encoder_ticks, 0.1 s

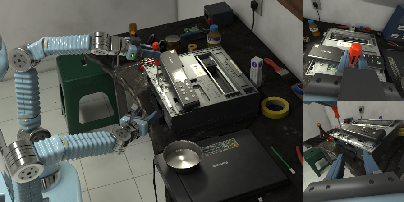R joints -87 5 -71 117 85 31 69, 511 4 164, 57 79 -24, 81 -58 0, 48. L joints 28 0 52 91 -58 40 43, 592 214 283, 91 6 -40, 7 -100 -1, 24. Torso joints 255. Camera 339 -1365 1298, 11 78 -62, 98 -19 -7
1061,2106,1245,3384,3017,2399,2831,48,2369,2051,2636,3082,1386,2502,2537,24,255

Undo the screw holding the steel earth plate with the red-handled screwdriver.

1061,2106,1245,3384,3018,2399,2830,48,2393,2019,2548,3069,1803,2388,2092,0,255
